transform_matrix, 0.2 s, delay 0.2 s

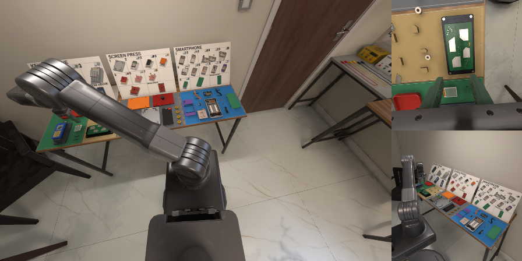R 389 637 920, 0 0 -100, -99 -15 0, 45. Base. Camera -101 0 1514, 52 -3 -85, -6 -100 0
matrix: 0.149 -0.989 -0.001 0.389 -0.989 -0.149 0.000 0.637 0.000 0.001 -1.000 0.920; gripper: 0.045
base: 0.000 0.000 0.000

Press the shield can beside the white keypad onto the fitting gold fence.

matrix: 0.149 -0.989 -0.002 0.389 -0.989 -0.149 -0.002 0.637 0.002 0.002 -1.000 0.926
